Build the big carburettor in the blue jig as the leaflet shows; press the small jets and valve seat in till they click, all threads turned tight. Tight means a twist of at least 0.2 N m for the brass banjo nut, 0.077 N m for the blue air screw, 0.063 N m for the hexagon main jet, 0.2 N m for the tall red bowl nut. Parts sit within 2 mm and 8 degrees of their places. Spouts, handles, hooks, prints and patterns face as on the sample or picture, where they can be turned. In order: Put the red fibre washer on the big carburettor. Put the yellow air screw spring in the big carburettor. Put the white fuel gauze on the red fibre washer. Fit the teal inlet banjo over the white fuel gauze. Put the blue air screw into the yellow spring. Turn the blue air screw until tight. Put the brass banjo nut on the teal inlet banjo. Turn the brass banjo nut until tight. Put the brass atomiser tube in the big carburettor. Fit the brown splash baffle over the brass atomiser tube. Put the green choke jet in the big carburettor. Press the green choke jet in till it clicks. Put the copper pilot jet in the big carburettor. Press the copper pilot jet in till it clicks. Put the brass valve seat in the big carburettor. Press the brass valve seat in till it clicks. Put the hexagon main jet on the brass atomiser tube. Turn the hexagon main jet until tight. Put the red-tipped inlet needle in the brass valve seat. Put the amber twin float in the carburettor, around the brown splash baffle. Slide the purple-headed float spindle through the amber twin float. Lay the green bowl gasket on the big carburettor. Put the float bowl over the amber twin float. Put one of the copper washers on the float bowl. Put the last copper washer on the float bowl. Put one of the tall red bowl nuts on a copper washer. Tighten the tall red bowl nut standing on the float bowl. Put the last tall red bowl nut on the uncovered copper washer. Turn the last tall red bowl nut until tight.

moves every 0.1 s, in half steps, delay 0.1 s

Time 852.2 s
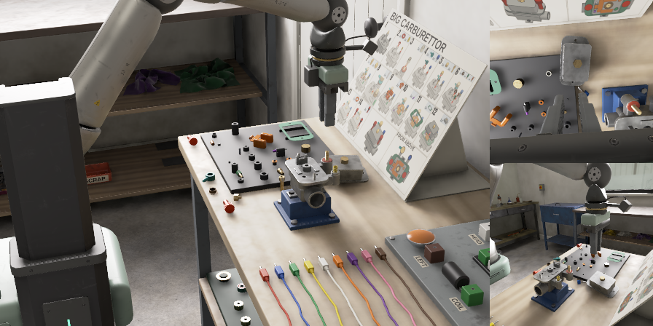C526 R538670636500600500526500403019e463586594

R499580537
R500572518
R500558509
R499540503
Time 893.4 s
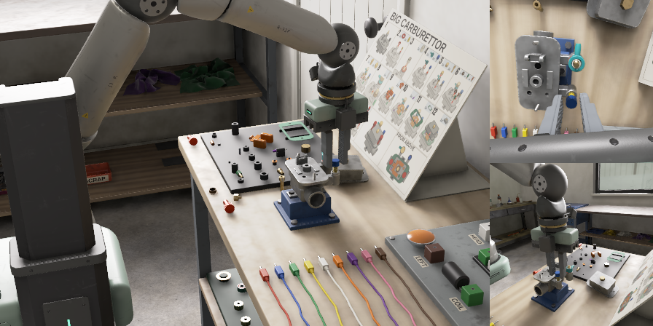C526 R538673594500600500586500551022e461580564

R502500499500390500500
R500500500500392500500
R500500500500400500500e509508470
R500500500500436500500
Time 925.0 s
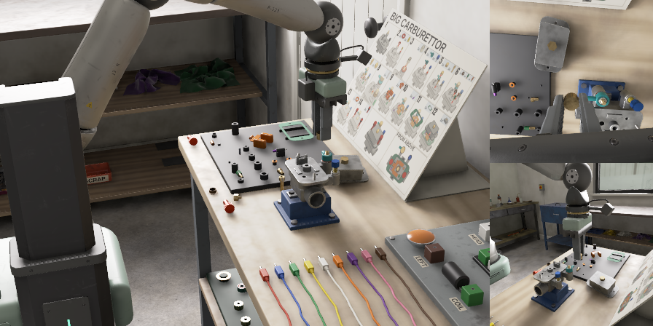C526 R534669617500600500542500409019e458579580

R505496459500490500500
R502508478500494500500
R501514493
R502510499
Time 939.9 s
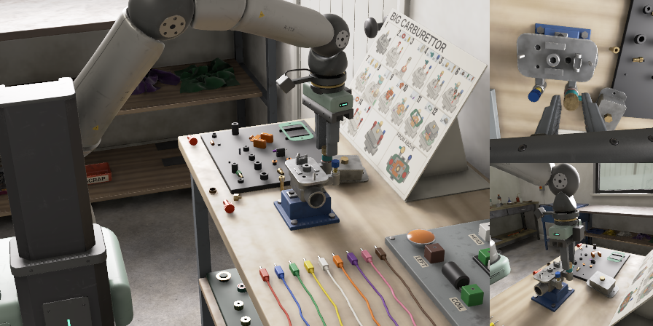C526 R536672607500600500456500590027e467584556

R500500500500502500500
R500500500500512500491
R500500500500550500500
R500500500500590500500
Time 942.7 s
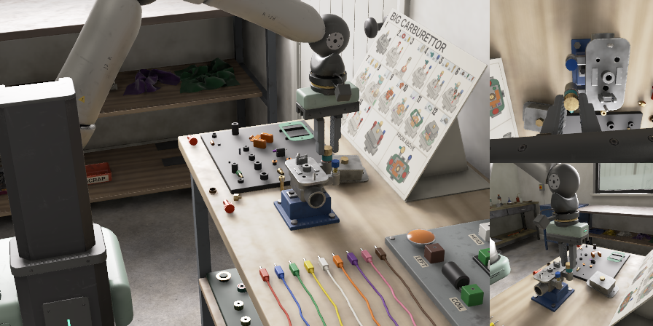C526 R536672607500600500402500479019e455578585

R498498501500610500500
R498498501500602500500
R498498501500562500500
R498498501500522500500
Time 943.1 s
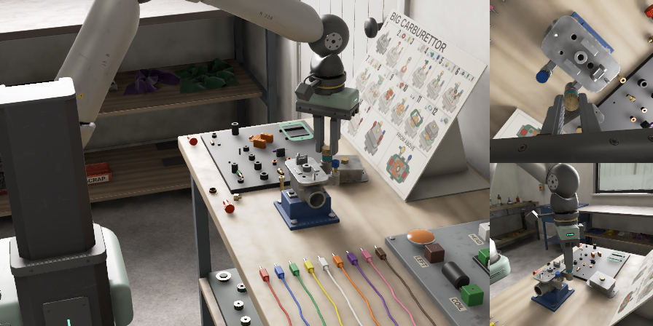C526 R536672607500600500417500556018e454579590

hold
hold
R500498500500494500510
R500498500500482500509
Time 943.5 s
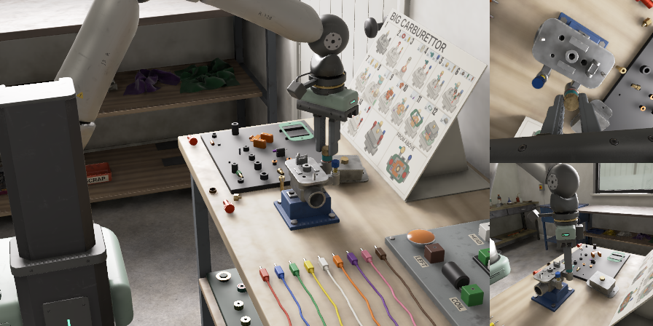C526 R536672607500600500424500564018e453579591

R498498501500446500500e505498484
R498498501500408500500
R498498501500392500500
R498498501500388500500
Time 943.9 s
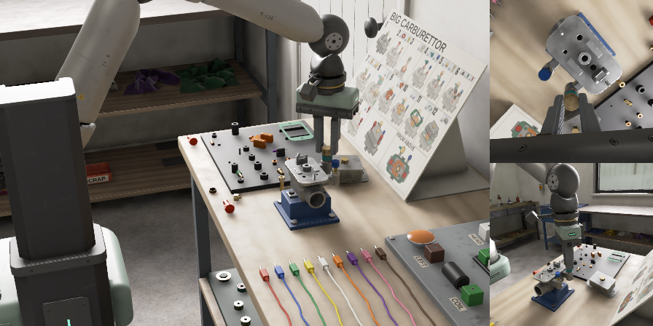C526 R536672607500600500405500531018e454578588

R500500500500388500500
R502500499500390500500e510500476
R502500499500390500500
R500500500500390500500
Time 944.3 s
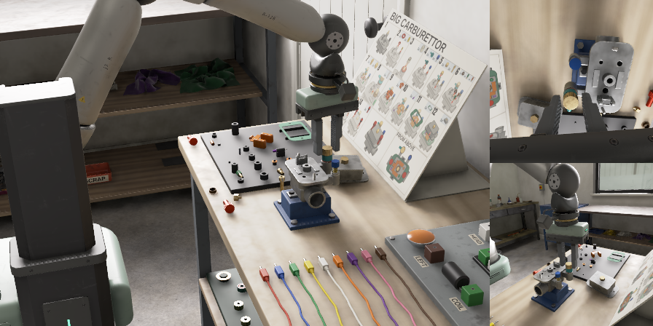C526 R535672607500600500414500449027e455578584

R498502501500390500500
R500502500500390500500
R500500500500390500500e507502476
R500500500500390500500
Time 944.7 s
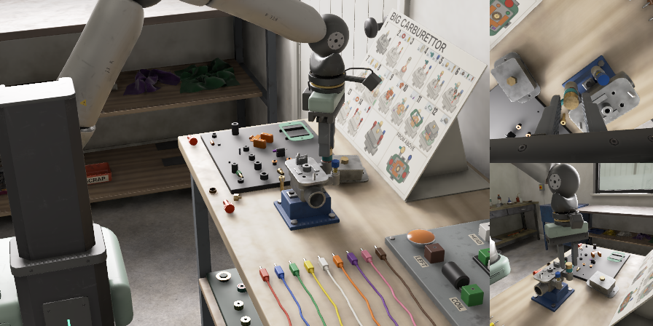C526 R535672607500600500480500402027e457578580

R501500497500390500500
R500502500500390500500
R500502500500390500500
R500500500500390500500e507502476
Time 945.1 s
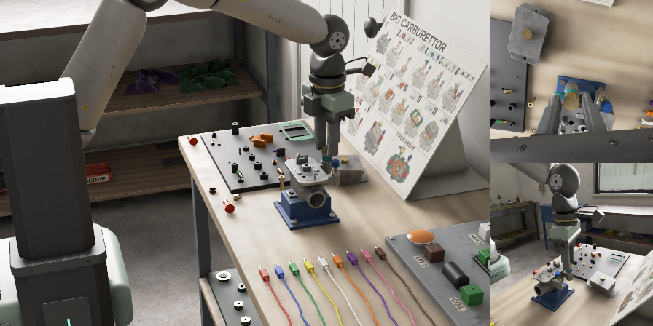C526 R536673607500600500559500419027e458579575

R500500500500390500500
R500500500500392500500
R499500503500392500500
R500500500500390500500e509504475
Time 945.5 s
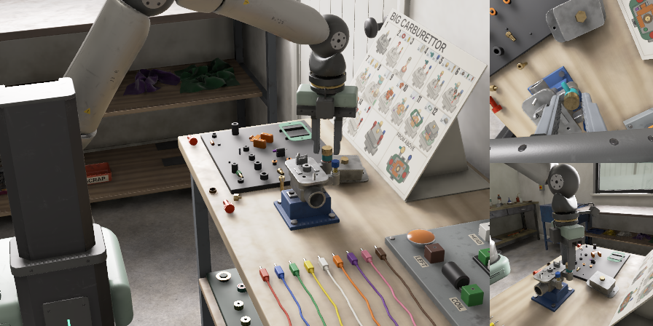C526 R535673607500600500599500490027e460579571

R502500499502390499500
R500500500502390499500
R498500501500390500500
R500500500500390500500e514510470
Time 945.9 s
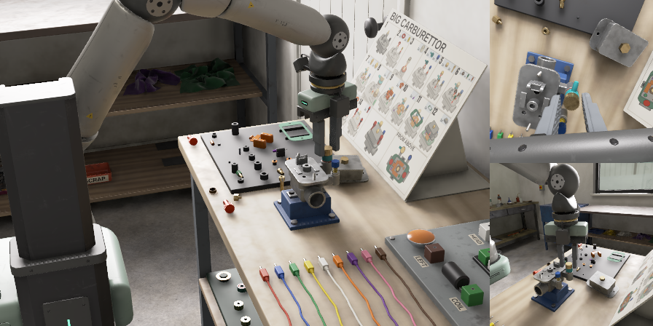C526 R536673607500600501574499567027e462580565

R502500499500390500500
R500500500500390500500
R499500503500390500500
R500500500500398500500
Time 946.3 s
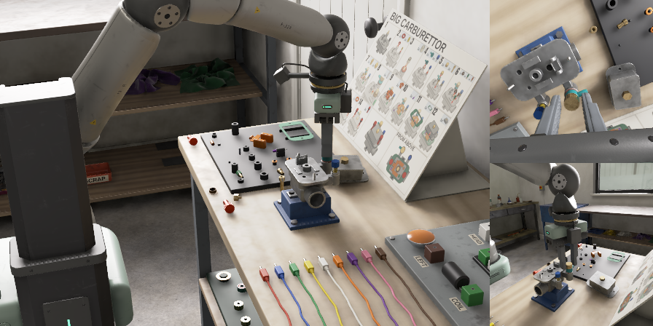C526 R536673607500600500500500600027e465583560

R501500497502436499500e508512477
R500500500
R500502500500498500500
hold
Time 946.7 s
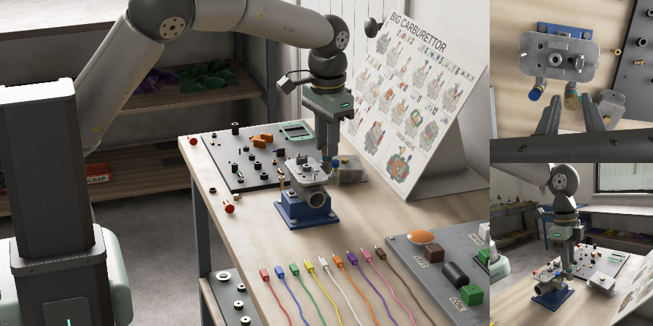C526 R536673606500600501452499588027e467585555

R500500500500502500491
R500500500500504500500
R500500500500516500500
R500500500500554500491
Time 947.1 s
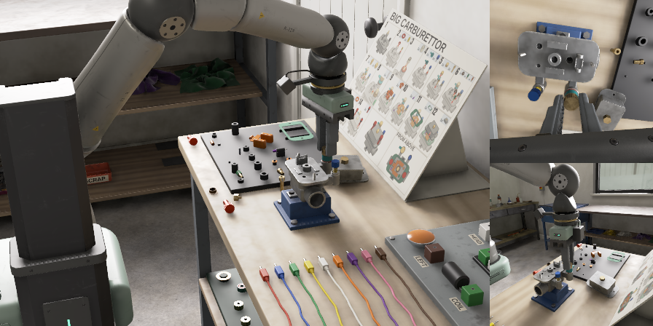C526 R536673607500600500454500589020e467585556

R500500500500590500500
R500500500500606500500
R500500500500610500500
R500500500500610500500e490490524
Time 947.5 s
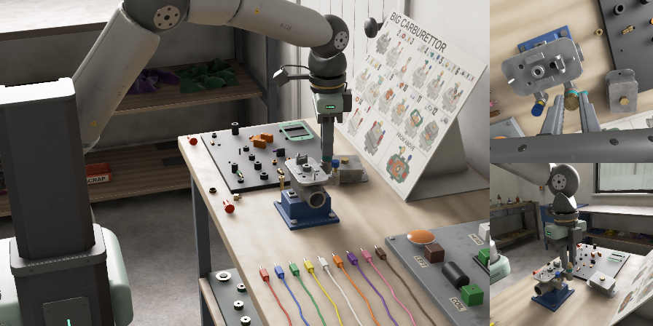C526 R536673607500600501510499599019e464582561

R500500500500610500500
R500500500500610500500
R500500500500610500500
R500498500500610500500
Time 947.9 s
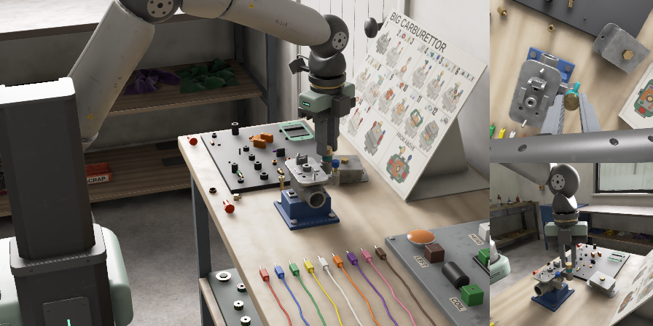C526 R536673607500600500581499559019e462580566

R499496498500610500500e491496518
R499494498500610500500
R499492498501610502500
R497492499501610502500
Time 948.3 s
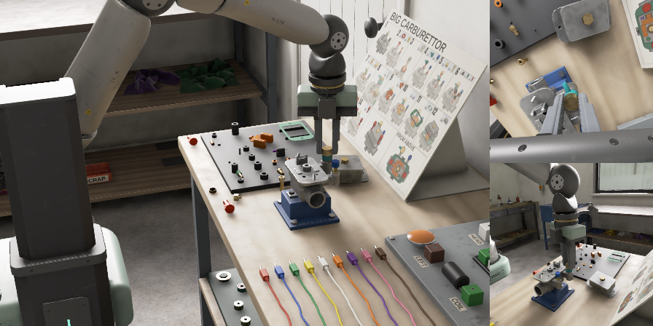C526 R536673607501600500598499480019e460579571

R497492499500610500500
R497492499500610500500
R497492499500610500500e494496514
R497492499501610502500
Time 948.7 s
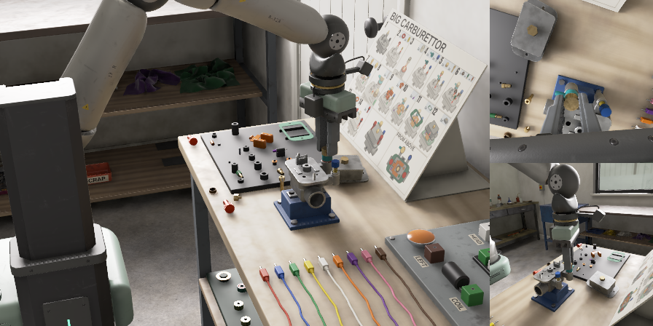C526 R536673607500600500550500414019e458578576

R497492499501610502500
R497492499500610500500
R497492499500610500500
R498492501501610502500
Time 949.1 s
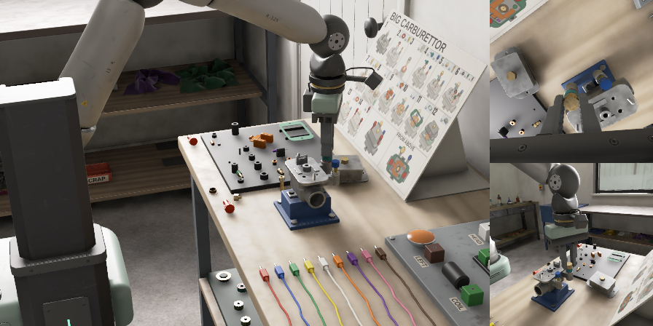C526 R536673607500600500470500405019e457578580

R498492501501610502500e494500514
R498492501500610500500e493500513
R500492500500612500500e492500515
R499494498500612500500e491500518
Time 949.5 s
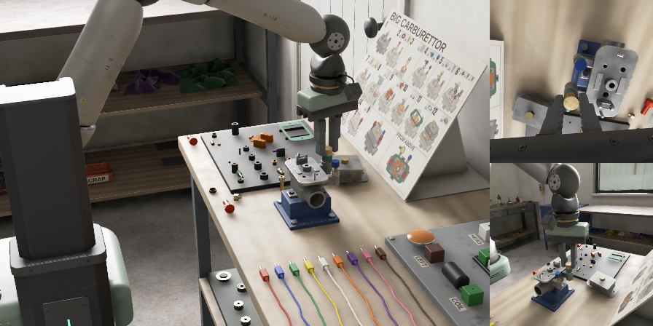C526 R536673607500600500409500457020e456578584

R499494498500612500500
R499494498498612501500
R497496499498606501500
R498496501500568500500
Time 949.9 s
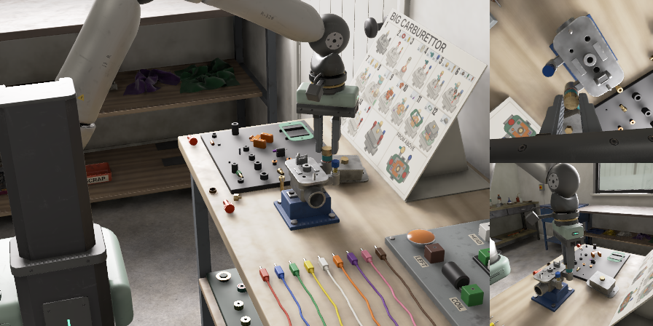C526 R536672607500600500408500538020e454579589

hold
hold
hold
R500498500500502500510
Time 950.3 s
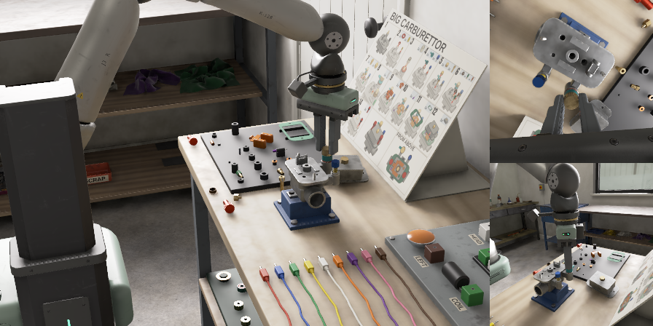C526 R536672607500600500423500563019e453579590

R500498500500502500509
hold
hold
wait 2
R500500500500474500500
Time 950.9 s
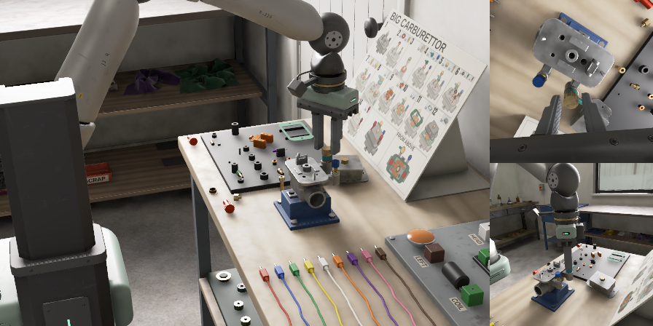C526 R536672607500600500423500564027e453579590

R498500501500450500500
R500500500500442500500
R500500500500446500500e505496484
R500500500500466500500
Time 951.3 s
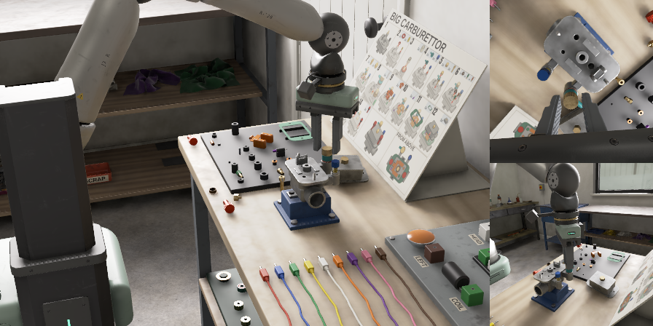C526 R535672607500600500408500539027e454579589

hold
R500500500500498500500
hold
R500498500
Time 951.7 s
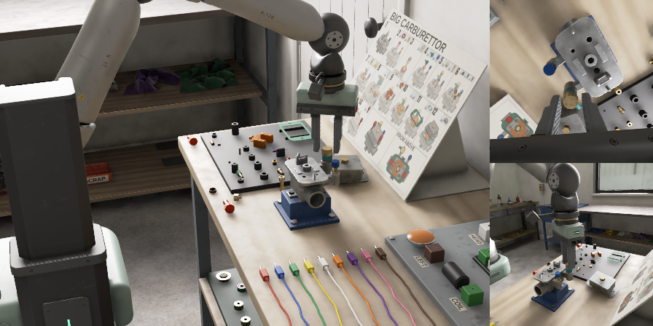C526 R536672607500600500403500524027e454578587

hold
hold
R500488500
R496476502500496500500
R480476513500484500500
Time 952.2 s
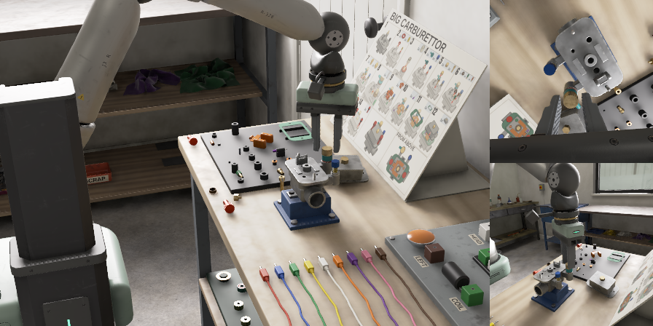C526 R536671607500600500403500524027e454578587

R461486525500474500500
R451496531500468500500
R450502533500466500500
R450512533500466500500
